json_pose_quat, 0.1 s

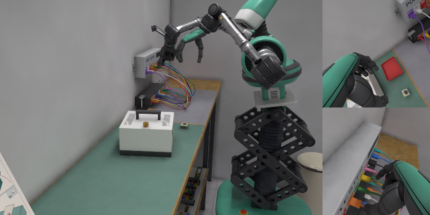R 581 -30 219, 37 2 -93, -6 -100 -4, 42, tips 15 7 125, 15 85 125, 7 43 74, -10 40 66, -21 39 60. L 373 332 308, 0 0 -100, -100 0 0, 61, tips 15 -9 125, 21 -85 126, 4 -85 125, -12 -86 122, -27 -87 110. Base. Camera 185 1730 538, 21 -93 -30, -98 -22 1
{"right": {"position": [0.581, -0.030, 0.219], "rotation": [0.015, -0.982, 0.033, -0.186], "gripper": 0.042, "thumb": [0.015, 0.007, 0.125], "index": [0.015, 0.085, 0.125], "middle": [0.007, 0.043, 0.074], "ring": [-0.010, 0.040, 0.066], "little": [-0.021, 0.039, 0.060]}, "left": {"position": [0.373, 0.332, 0.308], "rotation": [0.000, 0.707, -0.707, 0.000], "gripper": 0.061, "thumb": [0.015, -0.009, 0.125], "index": [0.021, -0.085, 0.126], "middle": [0.004, -0.085, 0.125], "ring": [-0.012, -0.086, 0.122], "little": [-0.027, -0.087, 0.110]}, "base": [0.000, 0.000, 0.000]}

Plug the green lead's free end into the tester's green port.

{"right": {"gripper": 0.026, "thumb": [0.015, 0.018, 0.125], "index": [0.015, 0.073, 0.125], "little": [-0.020, 0.039, 0.059]}, "left": {"index": [0.021, -0.084, 0.126], "middle": [0.004, -0.084, 0.125], "little": [-0.027, -0.087, 0.109]}}
